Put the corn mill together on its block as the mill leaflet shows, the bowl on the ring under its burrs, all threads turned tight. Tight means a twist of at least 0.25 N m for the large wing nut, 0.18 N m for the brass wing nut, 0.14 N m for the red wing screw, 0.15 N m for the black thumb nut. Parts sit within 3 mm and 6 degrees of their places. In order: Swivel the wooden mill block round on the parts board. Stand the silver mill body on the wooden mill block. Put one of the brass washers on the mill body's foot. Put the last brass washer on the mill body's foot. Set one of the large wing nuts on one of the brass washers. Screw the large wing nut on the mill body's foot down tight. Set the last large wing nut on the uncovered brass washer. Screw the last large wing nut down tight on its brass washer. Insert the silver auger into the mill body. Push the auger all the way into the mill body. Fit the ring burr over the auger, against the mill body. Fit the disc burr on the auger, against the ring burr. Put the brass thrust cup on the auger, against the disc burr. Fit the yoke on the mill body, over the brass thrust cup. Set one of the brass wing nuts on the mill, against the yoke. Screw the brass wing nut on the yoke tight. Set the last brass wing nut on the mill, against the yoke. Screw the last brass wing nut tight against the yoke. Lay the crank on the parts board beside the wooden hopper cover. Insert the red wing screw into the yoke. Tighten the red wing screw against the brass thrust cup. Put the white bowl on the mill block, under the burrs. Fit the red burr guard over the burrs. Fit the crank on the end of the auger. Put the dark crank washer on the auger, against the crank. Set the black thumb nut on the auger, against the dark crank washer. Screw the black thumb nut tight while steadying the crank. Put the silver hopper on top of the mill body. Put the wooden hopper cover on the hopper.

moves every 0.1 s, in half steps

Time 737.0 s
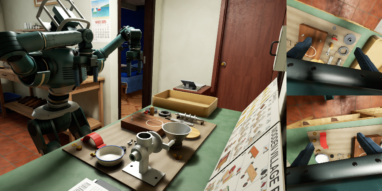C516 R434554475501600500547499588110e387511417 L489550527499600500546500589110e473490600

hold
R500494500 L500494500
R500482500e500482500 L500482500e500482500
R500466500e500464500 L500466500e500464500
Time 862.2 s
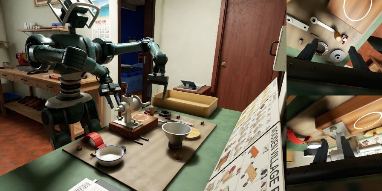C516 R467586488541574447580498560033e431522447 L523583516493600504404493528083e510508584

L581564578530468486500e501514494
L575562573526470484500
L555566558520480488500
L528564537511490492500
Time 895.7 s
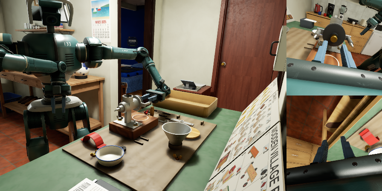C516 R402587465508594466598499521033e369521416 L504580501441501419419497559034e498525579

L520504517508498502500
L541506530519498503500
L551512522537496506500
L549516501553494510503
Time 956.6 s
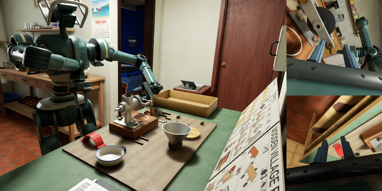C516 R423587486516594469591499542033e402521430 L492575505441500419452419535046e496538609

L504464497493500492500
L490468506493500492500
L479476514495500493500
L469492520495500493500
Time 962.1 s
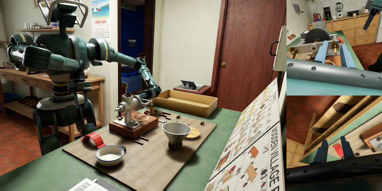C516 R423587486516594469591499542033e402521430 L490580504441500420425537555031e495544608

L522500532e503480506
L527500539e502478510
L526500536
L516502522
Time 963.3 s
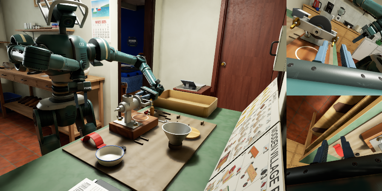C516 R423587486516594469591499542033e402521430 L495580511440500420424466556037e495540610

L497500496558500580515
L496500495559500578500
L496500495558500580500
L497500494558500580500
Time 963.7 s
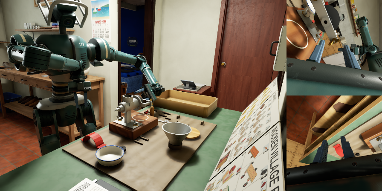C516 R423587486516594469591499542033e402521430 L495580510441500420454418534047e496539609

L495498493558500580500
L495498493558500580500
L495500493555500576500e505492496
L492500489545500562500e506494492
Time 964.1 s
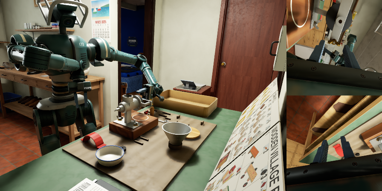C516 R423587486516594469591499542033e402521430 L494580509441500419507400495047e497538608

L488500485533500544500
L485500481517500523500
L484500478505500507460
L489500483500500500460
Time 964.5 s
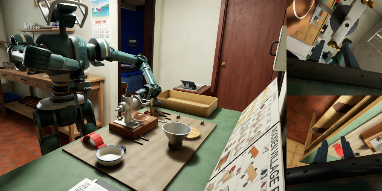C516 R423587486516594469591499542033e402521430 L491580505441500419527406480046e498539607

L497500494500500500460
L500500500500500500462
L502498501
hold
L502498501497500496500
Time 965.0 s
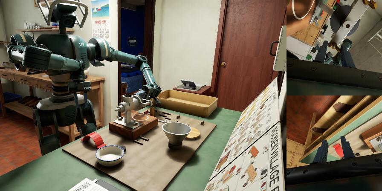C516 R423587486516594469591499542033e402521430 L490580504441501419527406480032e498539607

L502498501485500481500
L502498501472500463500
L502498501464500452500
L502498501462500451500
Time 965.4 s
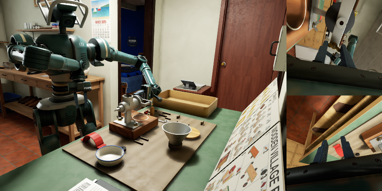C516 R423587486516594469591499542033e402521430 L490580504441501420506400495032e497540607

L502498501464500452500
L502498501464500452500
L502498501462500451500
L502500501462500451500
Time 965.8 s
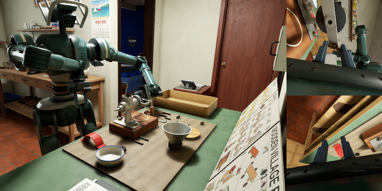C516 R423587486516594469591499542033e402521430 L490580504441501419467408523032e497541607

L502500501462500451500
L502500501465500455500
L502500501477500470500
hold
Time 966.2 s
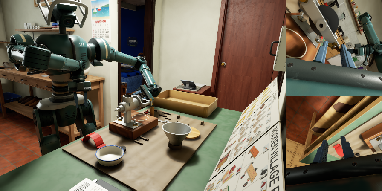C516 R423587486516594469591499542033e402521430 L490580504441501419446426539032e496542608

hold
L502500501488500485500
L502500501476502469500e501500498
L502500501470502462500
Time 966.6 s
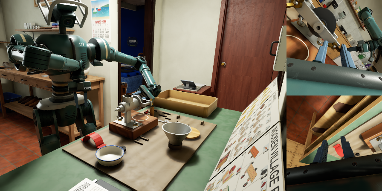C516 R423587486516594469591499542033e402521430 L490580504441501420436439547032e496542608

L502500501470500462500
L502500501471500460500
L502500501471500460500
L502500501471500460500
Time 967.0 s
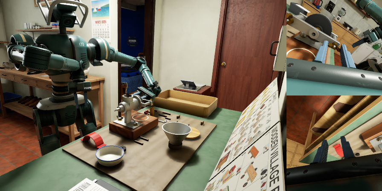C516 R423587486516594469591499542033e402521430 L490580504441501419423470556032e496543608

L502500501471500460500
L502500501471500460500
L502500501471500460500
L502500501471500460500
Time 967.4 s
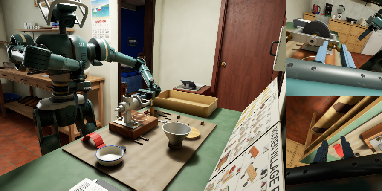C516 R423587486516594469591499542033e402521430 L490580504441501419420504559032e495544608

L502500501472500463500
L502500501483500477500
L504500502493500492500
hold
hold
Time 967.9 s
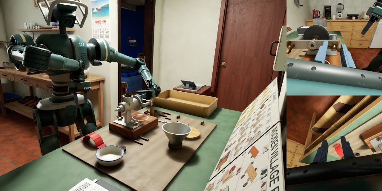C516 R423587486516594469591499542033e402521430 L490580504441500420421521558032e495545608

L504500502485500481500e504496497
L504500502472500463500
L504500502466500453500
L504500502466500453500
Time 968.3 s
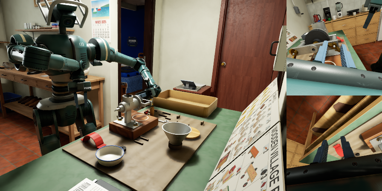C516 R423587486516594469591499542033e402521430 L490580504440500420427541554032e495545608

L504500502466500453500
L504500502467500456500
L504500502479500471500
hold
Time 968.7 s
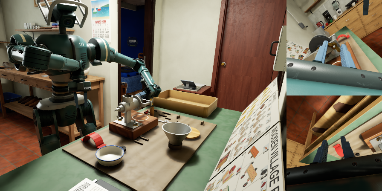C516 R423587486516594469591499542033e402521430 L490580504440500420446574541032e494546609

L504500502497500496500
hold
hold
L504500502500500500512
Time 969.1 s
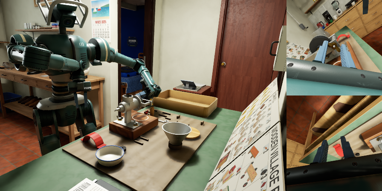C516 R423587486516594469591499542033e402521430 L490580504440500420447575540032e494546609

hold
hold
L500502500
L498502499504500505500
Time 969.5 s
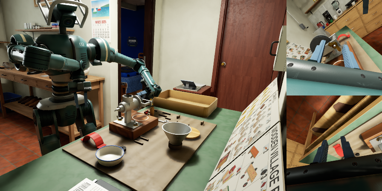C516 R423587486516594469591499542033e402521430 L491580505440500420447575540044e494546609

L498500499519500528500
L498500499538500552500
L498500499547500565500
L498500499548500568500
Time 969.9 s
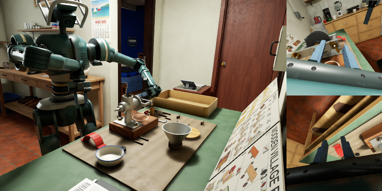C516 R423587486516594469591499542033e402521430 L490580504440500420428545553044e495545608

L498500499550500569500
L500500500548500563460
L500500500529500540460
L500500500510500514460
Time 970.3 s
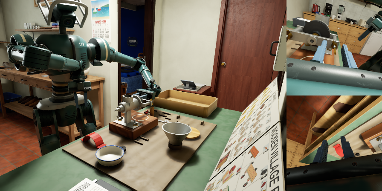C516 R423587486516594469591499542033e402521430 L490580504440500420420495559033e495544608

L500500500503500504467
L500500500500500500500
hold
L500500500496500495500
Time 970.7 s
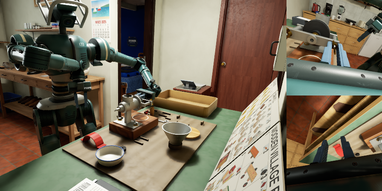C516 R423587486516594469591499542033e402521430 L490580504440500420420493559013e495544608

L500500500483500476500
L501500498468500454500e500500500
L501500498458500442500
L501500498458500442500
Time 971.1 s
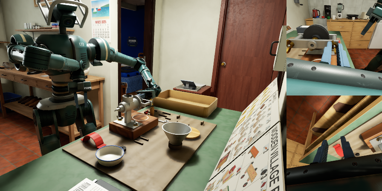C516 R423587486516594469591499542033e402521430 L490580504440501420421519559013e495544608

L501500498466500453500
L501500498472500463500
L501500498476500469500
L501500498479500471500
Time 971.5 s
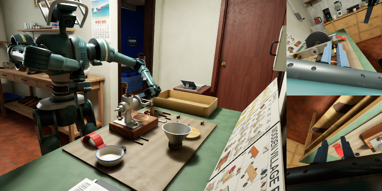C516 R423587486516594469591499542033e402521430 L490580504440501420433554550013e494545609

L501500498485500481500
hold
hold
L501500498497500496518
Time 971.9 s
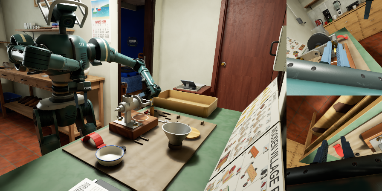C516 R423587486516594469591499542033e402521430 L490580504440500420438564546013e494546609

hold
L500500500498500499500
hold
L501500503
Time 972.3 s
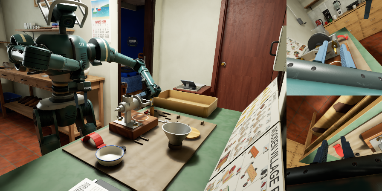C516 R423587486516594469591499542033e402521430 L490580504441500420439565546031e494546609

L512500515
L523500530
L527500539
L526500536
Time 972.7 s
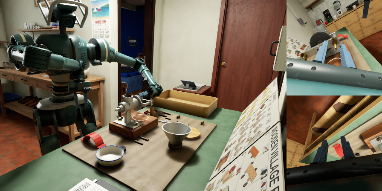C516 R423587486516594469591499542033e402521430 L494580509441500420439565545031e494544610

L517500523
hold
hold
hold
hold
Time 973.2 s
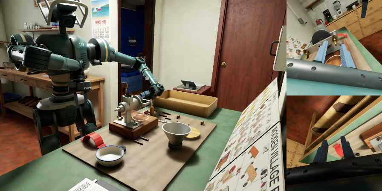C516 R423587486516594469591499542033e402521430 L496580512441500420439565545031e494543611

L518498516508500497500
L540496528520500497503
L549494514538498493500
L544496489553496489503
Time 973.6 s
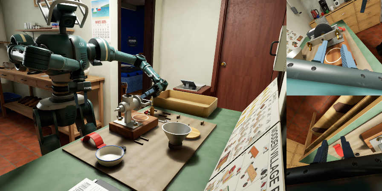C516 R423587486516594469591499542033e402521430 L502579515441513420440559554034e494538612

L543498478561494487500
L546504477563490488500
L546510477561486487500
L547514479560484484505
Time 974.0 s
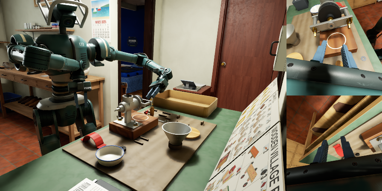C516 R423587486516594469591499542033e402521430 L513580510450556434441534573041e498536608

L549518480559482481500
L548520482559480481500
L550524483558478480500
L552526482557476478500e530500425
